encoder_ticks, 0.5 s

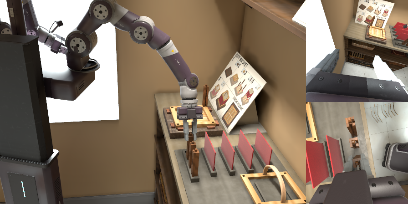R joints 82 37 68 40 -43 38 113, 26 -642 973, -40 -14 -90, -34 94 0, 21. L joints -14 -13 65 117 124 51 10, 335 -29 1169, 37 -75 -54, -90 -44 -1, 94. Torso joints 902. Base. Camera -1215 -792 1762, 87 21 -45, 24 -97 0
2986,2464,2826,2504,1555,2475,3335,21,1890,1905,2787,3378,3459,2627,2160,94,902,0,0,2048

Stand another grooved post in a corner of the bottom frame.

2969,2300,2839,2658,1630,2397,3120,0,1889,1905,2787,3377,3460,2626,2161,94,902,0,0,2048
